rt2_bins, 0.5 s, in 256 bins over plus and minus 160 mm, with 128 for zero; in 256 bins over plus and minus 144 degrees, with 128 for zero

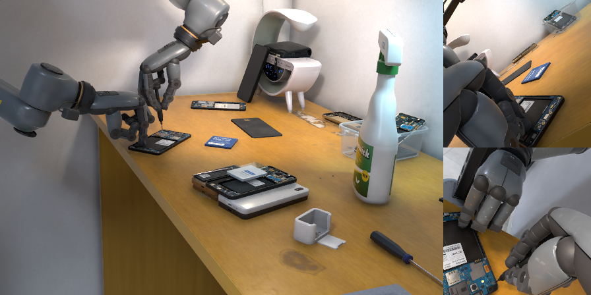R 542 -104 67, 1 0 -100, -86 50 -1, 0, tips 16 39 123, 24 53 124, 6 56 124, -14 43 56. L 464 -154 16, 46 -13 -88, -85 23 -48, 0, tips 23 -44 81, 23 -38 119, 6 -44 75, -13 -40 67. Base. Camera -174 -1048 377, 65 68 -32, 73 -68 4

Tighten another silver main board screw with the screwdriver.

0 128 128 125 128 128 128 255 128 128 128 128 128 128 128 128 128 128 128 128 128 128 128 128 128 128 255 128 128 128 128 128 128 128 128 128 128 128 128 128 128 128
